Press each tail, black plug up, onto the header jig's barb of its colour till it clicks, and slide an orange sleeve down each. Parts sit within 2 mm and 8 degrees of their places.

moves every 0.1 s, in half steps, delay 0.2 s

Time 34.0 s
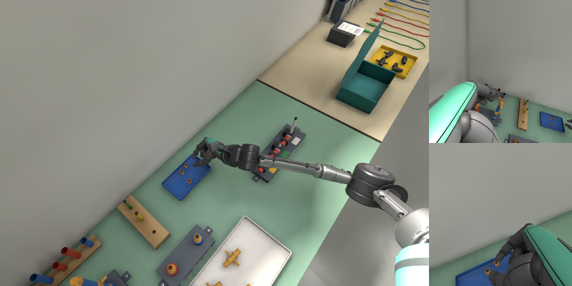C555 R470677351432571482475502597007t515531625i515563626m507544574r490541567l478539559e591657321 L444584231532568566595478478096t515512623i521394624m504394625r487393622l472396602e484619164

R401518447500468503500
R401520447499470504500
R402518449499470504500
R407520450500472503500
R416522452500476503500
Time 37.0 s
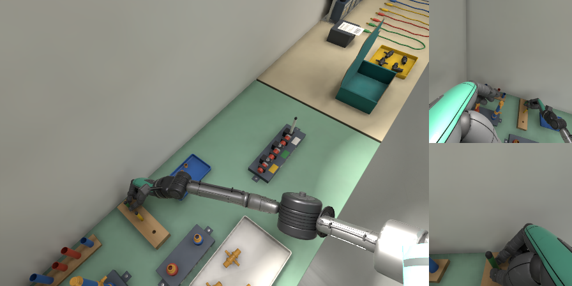C555 R420693322443569455438500579000t515535625i516555627m507544573r490541565l479540558e544650300 L444584231532568566595477478096t515512623i521394624m504394625r487393622l472396602e484619164

Ri501490496m500500497r500500497
Rt501510497i501489496m500500497r500500497l501501498
Rm500500497r500500497l500500498
hold
Rm500500497r500501497l500500498
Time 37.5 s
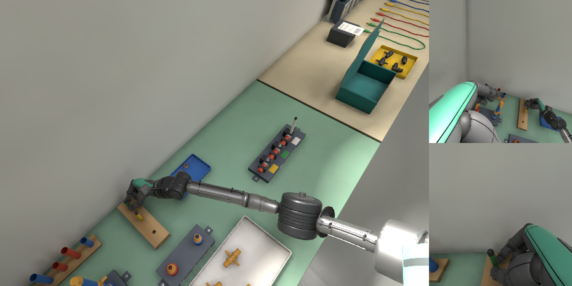C555 R420693322443569455438500579000t515537624i516557626m507544568r490540560l479540554e544650300 L444584231532568566595477478096t515512623i521394624m504394625r487393622l472396602e484619164

R500488500
R500470500m500500497r500501498l500501498
R504450501
R510436503m500501498r500501498l500501499e520496529
R530440511500506500500e541508539
R556456523500516500500e567526544
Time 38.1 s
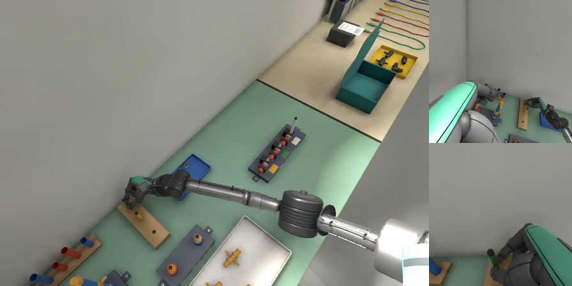C555 R421687322443569455438500579000t515537624i516557626m507544564r490541557l478541551e547650303 L444584231532568566595477478096t515512623i521394624m504394625r487393622l472396602e484619164

R584478533500524500500
R599486537500528500500
R605492539500528500500
R608494539500528500500
R606494540500528500500
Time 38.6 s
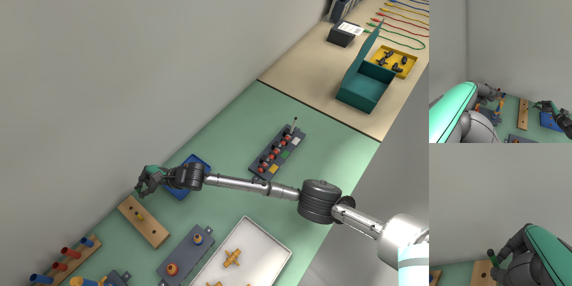C555 R438678329436569466453500588000t515537624i516557626m507545563r490542556l478541551e567658313 L444584231532568566595477477096t515512623i521394624m504394625r487393622l472396602e484619164

R606496540500530500500
R606496540500530500500e592502521
R606496540500528500500e590494519
R605494539500528500500e587488517
R605496539498528499500
